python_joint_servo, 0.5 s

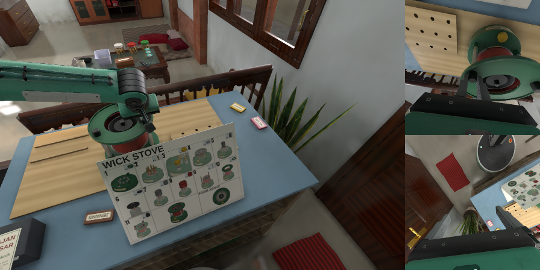R joints 164 71 -126 110 -57 115 -141, 391 -427 542, 0 0 -100, 0 100 0, 110. L joints 107 40 -115 112 69 -73 96, 622 206 238, 43 15 -89, -34 94 -1, 20. Torso joints 686. Base. Head 0 47. Camera 134 -1 677, 68 0 -73, 0 -100 0
right.servo_j([2.861, 1.238, -2.199, 1.923, -0.993, 2.013, -2.452])
right.gripper.move(0.110)
left.servo_j([1.873, 0.704, -2.009, 1.955, 1.199, -1.273, 1.677])
left.gripper.move(0.020)
torso.move(0.686)
base.move(0.000, 0.000, 0.000)
head.move(0.000, 0.819)

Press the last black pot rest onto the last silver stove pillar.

right.servo_j([2.865, 1.240, -2.197, 1.925, -0.992, 2.017, -2.450])
left.servo_j([1.886, 0.702, -2.013, 1.958, 1.212, -1.279, 1.676])
left.gripper.move(0.000)
head.move(-0.002, 0.818)
